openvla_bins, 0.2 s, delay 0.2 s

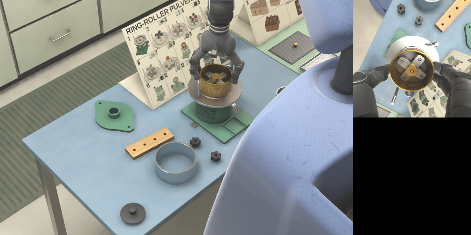R 127 -138 1799, -1 71 70, -96 -21 20, 98, tips 0 -62 177, 15 58 178, -15 58 178. Base. Camera 1360, 1 -70 -71

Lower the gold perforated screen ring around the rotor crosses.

128 129 129 128 128 128 96 128 128 128 128 128 128 128 128 128 128 128 128
